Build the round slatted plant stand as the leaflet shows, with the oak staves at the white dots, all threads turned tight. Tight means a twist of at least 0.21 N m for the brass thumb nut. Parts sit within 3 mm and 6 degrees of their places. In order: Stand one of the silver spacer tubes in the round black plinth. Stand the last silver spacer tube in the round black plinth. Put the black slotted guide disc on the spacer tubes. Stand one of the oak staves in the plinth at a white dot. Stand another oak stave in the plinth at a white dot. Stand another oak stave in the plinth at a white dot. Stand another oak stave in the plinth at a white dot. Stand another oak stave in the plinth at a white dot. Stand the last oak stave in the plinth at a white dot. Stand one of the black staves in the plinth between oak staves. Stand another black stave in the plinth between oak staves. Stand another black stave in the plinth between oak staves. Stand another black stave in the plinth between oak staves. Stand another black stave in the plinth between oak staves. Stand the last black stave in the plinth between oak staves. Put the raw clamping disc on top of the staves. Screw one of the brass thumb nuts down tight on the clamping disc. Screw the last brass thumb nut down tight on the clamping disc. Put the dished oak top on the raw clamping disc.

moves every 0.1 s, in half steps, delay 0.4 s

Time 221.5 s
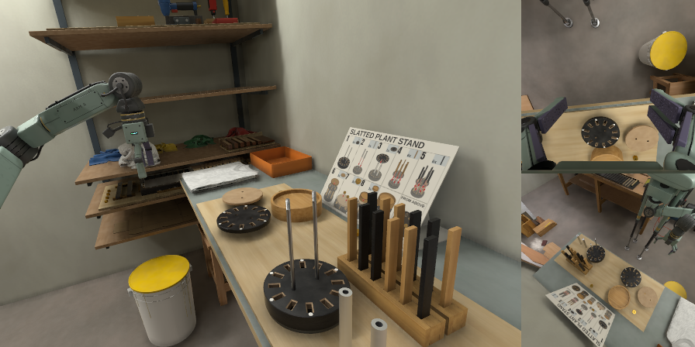C517 R409556459500600500474500597120e326528448

hold
R501500501
R507502502501502499500
R518506505505508493500e501502501
R529510509509512489500e501502501
R540512515512516486500e504502502
R553514517515522484500e506504503
R567516520521530478500e507506505
R577514519524534476500e508508506
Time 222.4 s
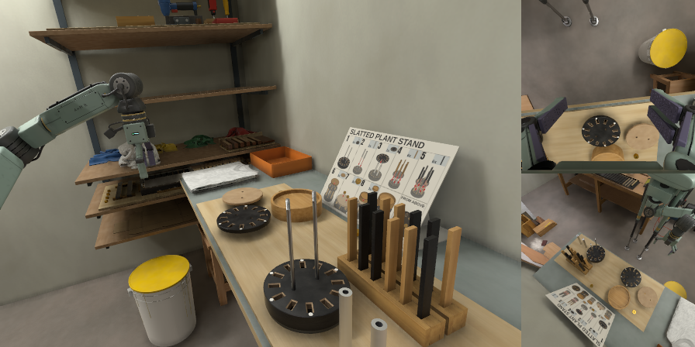C517 R412557460503600502477499597120e326529448

R585510520530540473500e508510506
R597506517535546471500e508510506
R604500511541552471500e511510506
R612490501547558468500e511512506
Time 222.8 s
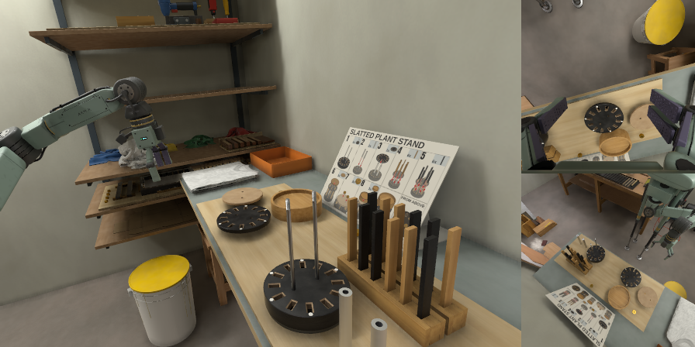C517 R421560463514598511491490599120e327529449

R615482490551564467500e510516508
R619472473558570466500e512514508
R617462453565574465500e514518509
R612456430570576464500e514518509
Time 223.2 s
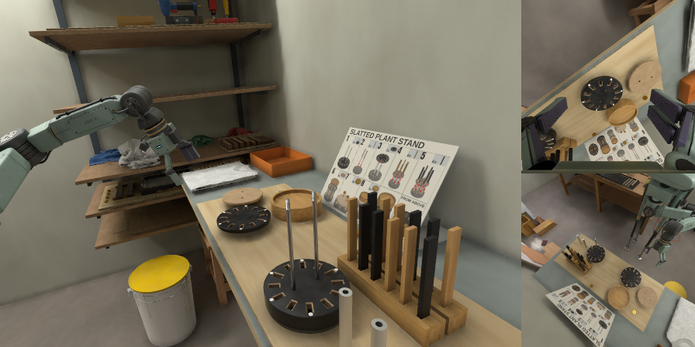C517 R441561466538589525519466592120e331531450

R599452407571578462500e515518508
R585450382576580461500e515520508
R568450363577580457500e515520508
R548446365574572454500e512520508
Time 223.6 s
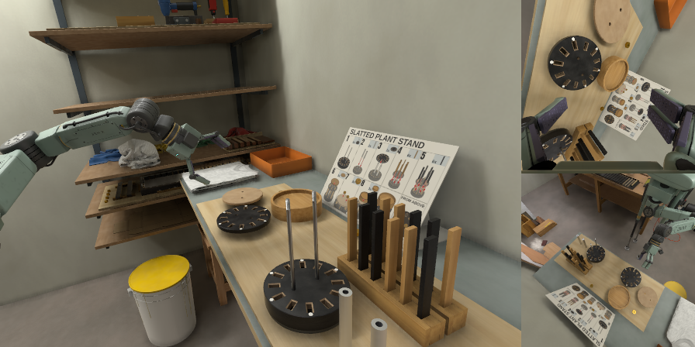C517 R465556461570565530544428554120e334533452

R526442406566556451500e503520506
R506444468552536456500e490522504
R494452500543526461500e486520502
R487466506540522467500e483522502
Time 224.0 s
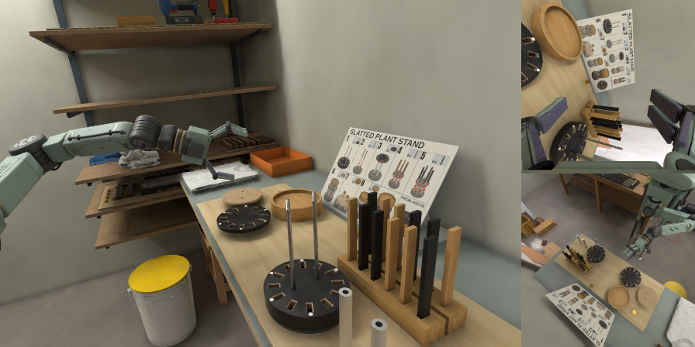C517 R484546439594532508533407485120e338536453

R483486499539524475500
R480502496541524482500
R480516496537522488500
R478528496537520493500e490518501
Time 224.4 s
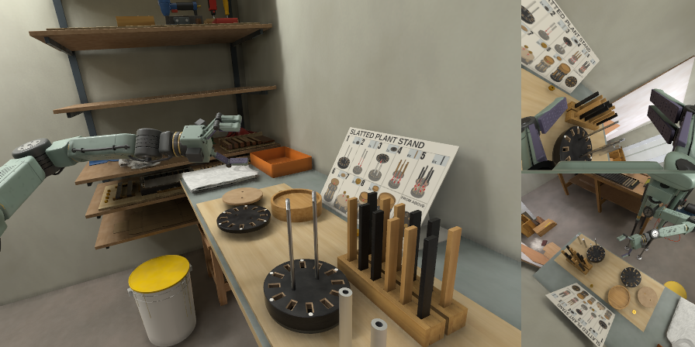C517 R486535428599503486494418443120e337539454

R478538496536520497500e490518501
R477546499534518502500e490516501
R479548503530516503500e492508500
R480548505527512506500e492508500
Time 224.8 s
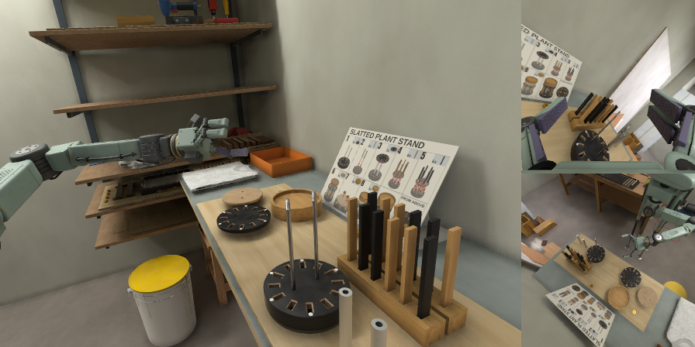C517 R482534427595496469473440425120e334542454

R483544505522510507500e493502498
R486538505518510508500e496498498
R488532505515508508500e497502500
R491524505511504506500
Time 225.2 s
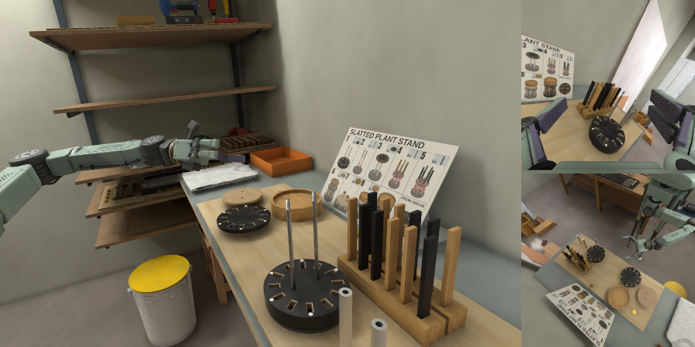C517 R478543427590504457462459417120e332545454

R494514503506502503500
hold
R500502500
hold
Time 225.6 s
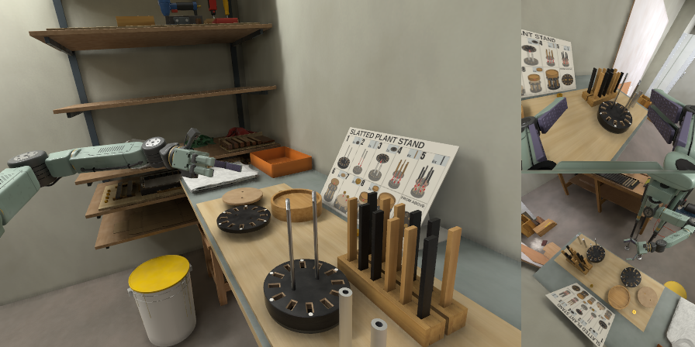C517 R475551428587515453458469415120e331547454

R500500500
R500500500501500501460
R493504493506500503460
R484510482508500506460
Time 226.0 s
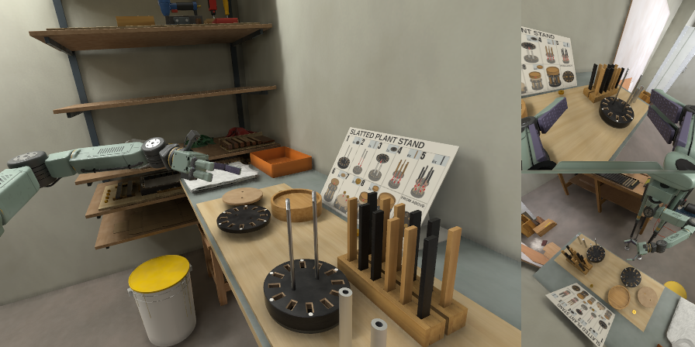C517 R474553428586517452458471414120e331547454

R470518470515502511460
R462526461521502514460
R460528456522502515460
R460528456520502517460
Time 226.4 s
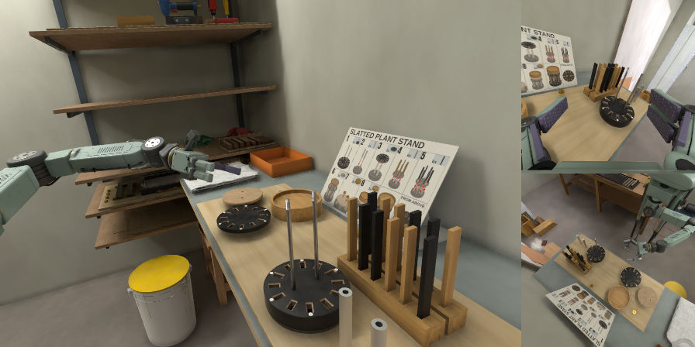C517 R473554428586519452458471414117e330545454

R465524464518502514460
R477516475512500511466
R488508487
R496502496503500503500
